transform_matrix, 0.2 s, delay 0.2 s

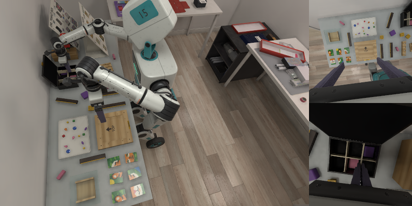R 598 -329 61, 0 0 -100, -2 -100 0, 3. L 378 275 425, 0 0 -100, 0 -100 0, 128. Base. Camera 320 694 1121, -23 -47 -85, -95 29 10
right matrix: 1.000 -0.022 0.004 0.598 -0.022 -1.000 0.003 -0.329 0.004 -0.003 -1.000 0.061; gripper: 0.003
left matrix: 1.000 -0.002 0.000 0.378 -0.002 -1.000 0.000 0.275 0.000 0.000 -1.000 0.425; gripper: 0.128
base: 0.000 0.000 0.000

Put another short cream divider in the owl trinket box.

right matrix: 1.000 -0.024 0.003 0.598 -0.024 -1.000 0.001 -0.329 0.003 -0.001 -1.000 0.051; gripper: 0.000
left matrix: 1.000 -0.002 0.000 0.379 -0.002 -1.000 0.000 0.275 0.000 0.000 -1.000 0.425
